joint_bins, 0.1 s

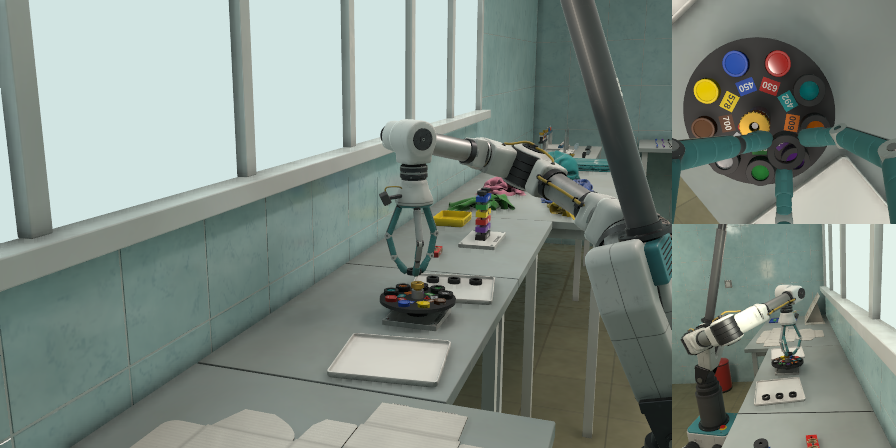R joints 129 39 -87 94 -73 104 -68, 571 -111 924, -1 0 -100, 59 -80 0, 26, tips 0 -17 198, 18 10 199, -18 11 199. Torso joints 129. Base. Camera -80 1295 1361, 51 -84 -21, -86 -51 -2

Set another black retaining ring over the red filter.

126 120 128 124 125 125 128 17 128 127 129 127 128 127 128 128 128 128 128 128 128
